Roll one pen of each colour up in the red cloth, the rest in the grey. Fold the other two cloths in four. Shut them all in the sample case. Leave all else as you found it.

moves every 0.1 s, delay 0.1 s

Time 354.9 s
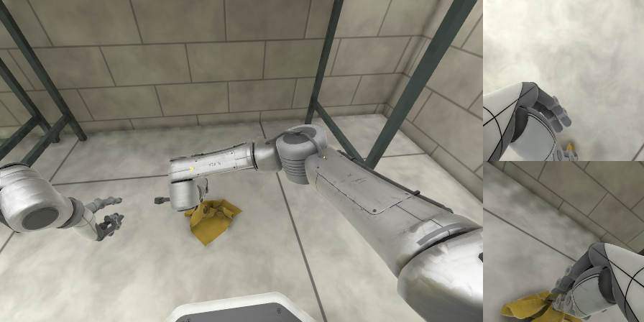C543 R458666373500600509503491600000t517544635i526558636m508553636r489547560e533578340 L409634339524550583513413548035t514475634i526424636m507424635r489457571e348563250

R517472481497498500500t503527489
R517472482497498500500t503527489
R517471485498497500500t503527489
R518470488498497499500t503527489
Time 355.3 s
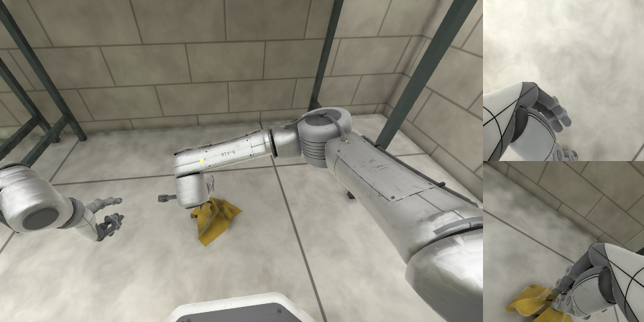C543 R465655365499600506500494600000t517544635i526558636m508553636r489547560e543570345 L409634339524550583513413548035t514475634i526424636m507424635r489457571e348563250

R519469491498497499500t503527489
R519469492498496500500t503527489
R519468493498496500500t503526489
R519468492498497499500t503526489
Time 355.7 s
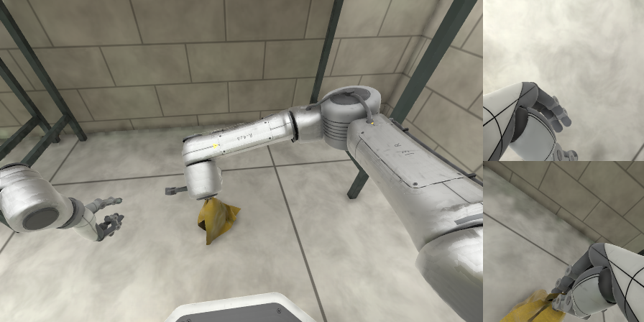C543 R473641361499600504494496600000t517544635i526558637m508553636r489547560e553560347 L409634339524550583513413548035t514475634i526424636m507424635r489457571e348563250

R519469492498497499500t503526489
R519469492498496500500t503527489
R519469493499496500500t503527489e527481497
R519469493499497500500t503527489e525479496
